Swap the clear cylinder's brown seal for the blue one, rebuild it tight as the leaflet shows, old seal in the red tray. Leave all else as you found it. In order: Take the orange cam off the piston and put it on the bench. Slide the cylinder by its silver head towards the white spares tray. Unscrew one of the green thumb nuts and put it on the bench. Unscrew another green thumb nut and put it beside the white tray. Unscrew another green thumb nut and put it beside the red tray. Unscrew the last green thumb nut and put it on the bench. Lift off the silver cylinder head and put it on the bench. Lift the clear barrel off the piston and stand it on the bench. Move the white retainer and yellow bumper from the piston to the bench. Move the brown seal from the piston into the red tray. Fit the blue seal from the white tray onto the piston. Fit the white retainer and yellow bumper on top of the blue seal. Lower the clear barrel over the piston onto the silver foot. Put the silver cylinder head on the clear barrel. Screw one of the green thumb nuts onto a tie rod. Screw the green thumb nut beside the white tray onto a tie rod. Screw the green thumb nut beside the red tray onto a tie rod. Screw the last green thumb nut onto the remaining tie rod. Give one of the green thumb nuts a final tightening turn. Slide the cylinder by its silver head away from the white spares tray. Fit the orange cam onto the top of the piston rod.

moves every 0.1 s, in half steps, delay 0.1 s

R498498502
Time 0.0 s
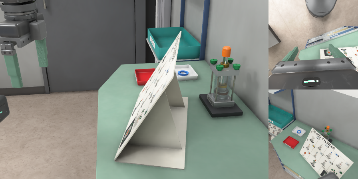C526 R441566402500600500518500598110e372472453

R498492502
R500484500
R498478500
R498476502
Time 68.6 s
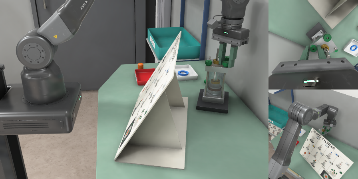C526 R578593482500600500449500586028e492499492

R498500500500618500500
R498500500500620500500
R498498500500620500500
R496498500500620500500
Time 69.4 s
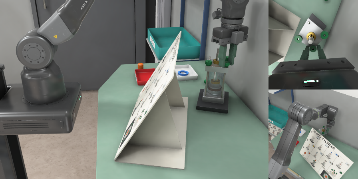C526 R578593482500600500595500531028e492499492

R498498500500620498500
R498500500500612498472
R498498500500582500500
R498498500500546500500
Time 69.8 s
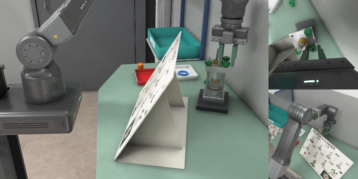C526 R578593482500600500585500447028e492499492

R498498500500520500500
hold
hold
hold
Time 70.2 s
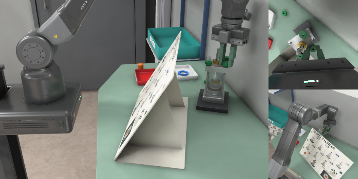C526 R578593482500600500571500430022e492499492

hold
R498498500500450500500
R498498500500400500500
R498498500500382500500
R498498500500380500500
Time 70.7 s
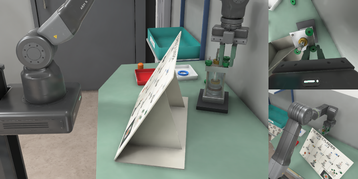C526 R578593482500600500595500470022e492499492

R498498500500380500500
R498498500500380500500
R498498500500380500500
R498498500500382500500
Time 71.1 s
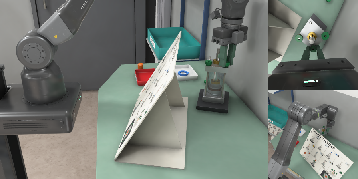C526 R578593482500600500583500556022e492499492

R498498500500382500500
R498498500500380500500
R498498500500380500500
R498498500500380500500
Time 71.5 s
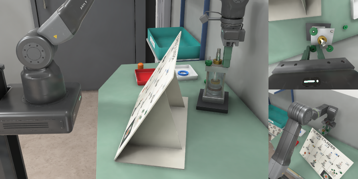C526 R578593482500600500508500600022e492499492

R498498500500380500500
R498498500500380500500
R498498500500382500500
R498498500500382500500
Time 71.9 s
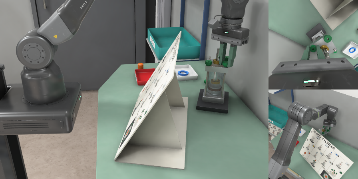C526 R578593482500600500427500568022e492499492

R498498500500380500500
R498498500500380500500
R498498500500380500500
R498498500500380500500
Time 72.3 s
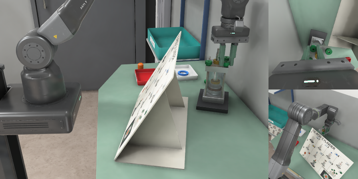C526 R578593482500600500401500486022e492499492

R498498500500380500500
R498498500500388500510
R498498500500418500506
R498498500500462500500
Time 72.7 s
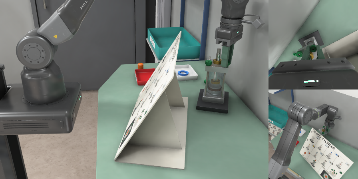C526 R578593482500600500445500417022e492499492

R498498500500530500500
R498500500500588500500
R498500500500614500500
R498498500500620500500
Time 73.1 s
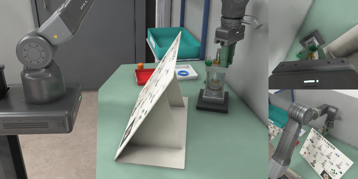C526 R578593482500600500421500439028e492499492

R498498500500620500500
R498498500500620500500
R498498500500620500500
R498498500500620500500
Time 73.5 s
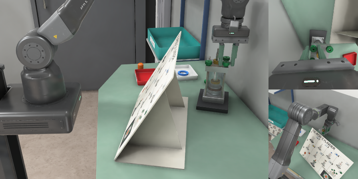C526 R578593482500600500403500525028e492499492

R496498502500620500500
R496498502500618500500
R498498500500618500500
R498500500500620500500
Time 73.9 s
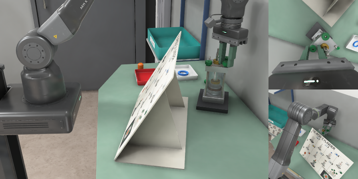C526 R577593482500600500458500591028e492499492

R498500500500620500500
R498498500502620500500
R498498500502620500500
R498498500500618500500
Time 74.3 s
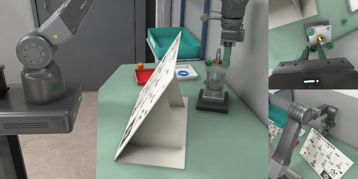C526 R578593482500600500546500589028e492499492

R498498500500618500500
R498498500500620500500
R498498500500620500500
R498500500500620500500
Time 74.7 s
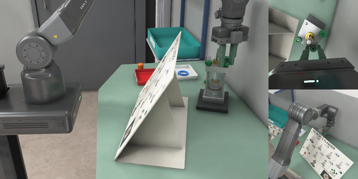C526 R578593482500600500598500520028e492499492

R498500500500620500500
R498498500500612500472
R498498500500580500500
R498498500500538500500
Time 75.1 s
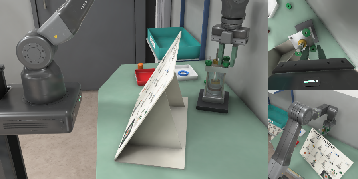C526 R578593482500600500580500440028e492499492

R498498500500470500500
R498498500500412498500
R498498500500386498500
R498498500500380500500
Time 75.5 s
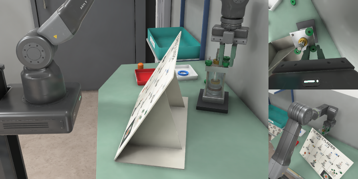C526 R578593482500600500595500470023e492499492

R498498500500380500500
R498498500500380500500
R498498500500380500500
R498498500500380498500
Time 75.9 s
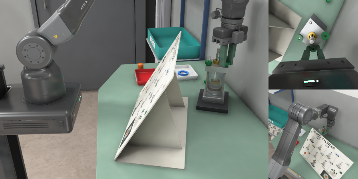C526 R578593482500600500583500556022e492499492

R498498500500382498500
R498498500500382500500
R498498500500380500500
R498498500500380500500
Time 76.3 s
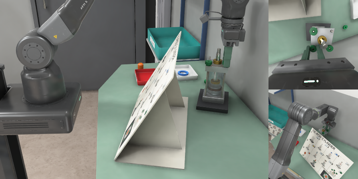C526 R578593482500600500508500600022e492499492

R498498500500380500500
R498498500500380500500
R498498500500380500500
R498498500500380500500
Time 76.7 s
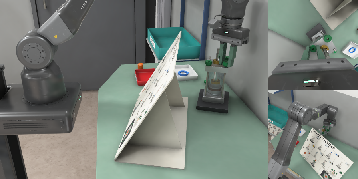C526 R578593482500600500427500568022e492499492

R498498500500382500500
R498498500500382500500
R498498500500380500500
R498498500500380500500
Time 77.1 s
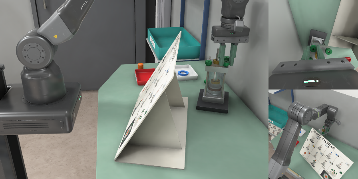C526 R578593482500600500401500486022e492499492

R498498500500380500500
R498498500500386500510
R498498500500418500505
R498498500500454500500
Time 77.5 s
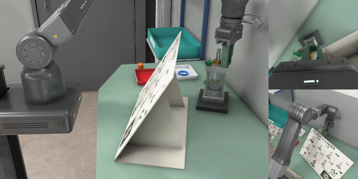C526 R578593482500600500445500417022e492499492

R498498500500480500500
hold
hold
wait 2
R498498500500550500500
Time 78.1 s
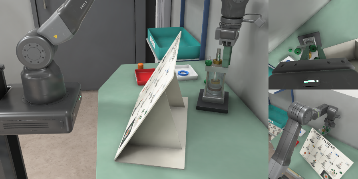C526 R578593482500600500457500410027e492499492

R498498500500600500500
R498498500500618500500
R498500500500620500500
R498500500500620500500
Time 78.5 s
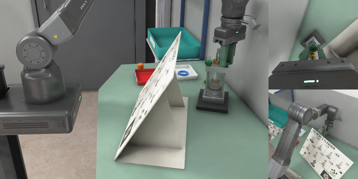C526 R578593482500600500414500449027e492499492

R498498500500620500500
R498498500500620500500
R498498500500618500500
R498498500500618500500
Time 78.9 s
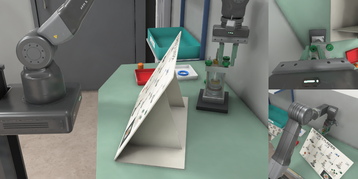C526 R578593482500600500407500536027e492499492

R498498500500620500500
R498498500500620500500
R498498500500620500500
R498498500500620500500
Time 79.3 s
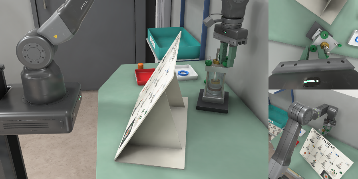C526 R578593482500600500469500595027e492499492

R498498500500618500500
R498498500500618500500
R498500500500612500472
R498500500500580500500
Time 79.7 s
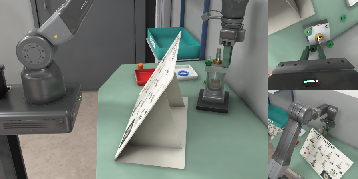C526 R578593482500600500555500584027e492499492

hold
R498498500500466498500
R498498500500410498500
R498498500500386500500
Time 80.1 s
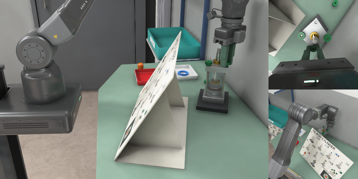C526 R578593482500600500573500568021e492499492

R498498500500380500500
R496498500500380500500
R496498500500380500500
R496498500500380500500
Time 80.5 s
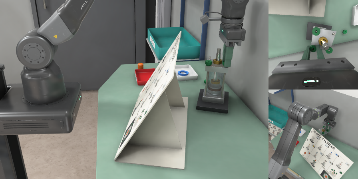C526 R578593482500600500495500600021e492499492

R498498500500382500500
R498498500500382500500
R498496500500380500500
R498496500500380500500
